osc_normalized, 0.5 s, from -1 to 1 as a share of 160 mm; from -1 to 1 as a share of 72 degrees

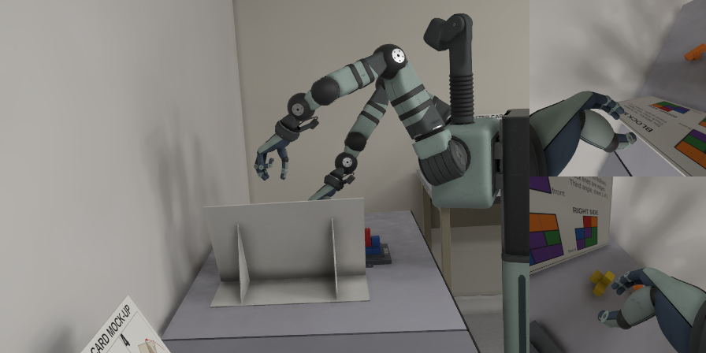R 472 91 123, -10 19 -98, 89 46 0, 41, tips 13 13 105, 20 66 105, 6 66 105, -8 34 55. L 468 403 334, -1 0 -100, -100 -1 1, 35, tips 13 -16 104, 20 -63 105, 5 -63 105, -8 -34 55. Base. Camera -262 1930 655, 44 -88 -19, -90 -43 -8

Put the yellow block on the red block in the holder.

[0.348, 0.338, -0.068, -0.142, -0.071, 0.050, -0.01, 0.000, 0.000, 0.000, 0.000, 0.000, 0.000, 0.000, 0.000, 0.000, 0.000, 0.000, 0.000, 0.000, 0.000, 0.000, 0.000, 0.000, 0.000, 0.12, 0.000, 0.000, 0.000, 0.000, 0.000, 0.000, 0.000, 0.000, 0.000, 0.000, 0.000, 0.000, 0.000, 0.000, 0.000]
